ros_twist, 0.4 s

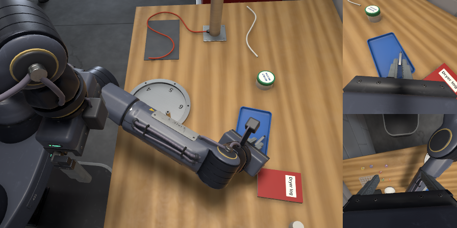R 443 -50 1136, 0 0 -100, 0 100 0, 110. L 766 100 869, 48 58 -66, 77 -64 0, 10. Camera 625 -235 1547, -12 52 -85, 99 11 -7

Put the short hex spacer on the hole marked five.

right_twist: {linear: {x: 0.000, y: 0.000, z: 0.000}, angular: {x: 0.00, y: 0.00, z: 0.00}}
right_gripper: {position: 0.110}
left_twist: {linear: {x: -0.054, y: -0.026, z: 0.118}, angular: {x: -0.04, y: -0.03, z: 0.02}}
left_gripper: {position: 0.000}
